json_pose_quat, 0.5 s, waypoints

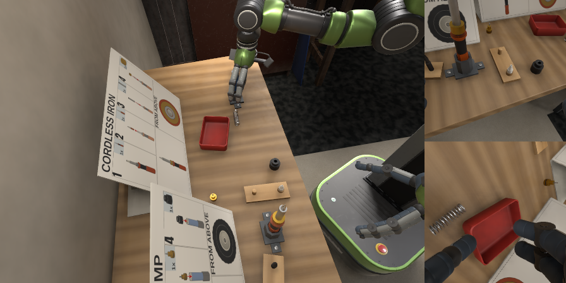R 479 -488 122, 52 38 -76, 59 49 64, 36, tips 0 -27 146, 12 26 147, -12 26 147. L 458 -58 167, 55 -61 -57, -75 -66 0, 126, tips 0 75 145, 12 -74 147, -12 -74 147. Camera 786 -54 682, -23 -50 -84, -84 53 -9
{"right": {"position": [0.479, -0.488, 0.122], "rotation": [0.165, 0.405, 0.848, 0.301], "gripper": 0.036, "thumb": [0.000, -0.027, 0.146], "index": [0.012, 0.026, 0.147], "middle": [-0.012, 0.026, 0.147]}, "left": {"position": [0.458, -0.058, 0.167], "rotation": [0.189, 0.809, -0.363, 0.422], "gripper": 0.126, "thumb": [0.000, 0.075, 0.145], "index": [0.012, -0.074, 0.147], "middle": [-0.012, -0.074, 0.147]}}

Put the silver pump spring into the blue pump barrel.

{"right": {"position": [0.481, -0.483, 0.097], "rotation": [0.091, 0.130, 0.968, 0.195], "index": [0.012, 0.026, 0.146]}}
